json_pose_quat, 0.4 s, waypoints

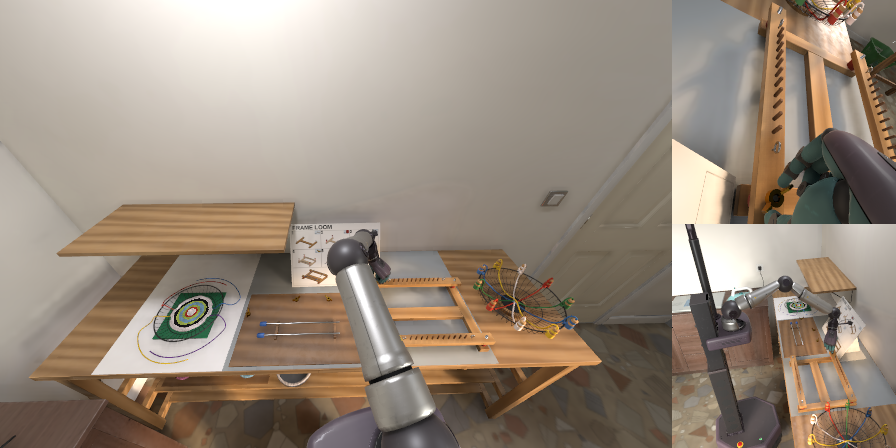R 637 -166 86, 11 13 -99, -56 -81 -17, 13, tips 14 27 125, 15 67 126, 6 43 74, -10 40 66, -21 39 59. Base. Camera 29 138 889, 78 -15 -60, -19 -98 0
{"arm": {"position": [0.637, -0.166, 0.086], "rotation": [0.080, -0.951, 0.297, -0.033], "gripper": 0.013, "thumb": [0.014, 0.027, 0.125], "index": [0.015, 0.067, 0.126], "middle": [0.006, 0.043, 0.074], "ring": [-0.010, 0.040, 0.066], "little": [-0.021, 0.039, 0.059]}, "base": [0.000, 0.000, 0.000]}

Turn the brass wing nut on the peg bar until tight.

{"arm": {"position": [0.635, -0.167, 0.084], "rotation": [0.078, -0.920, 0.381, -0.034], "gripper": 0.012, "thumb": [0.017, 0.028, 0.125], "index": [0.015, 0.066, 0.125]}}
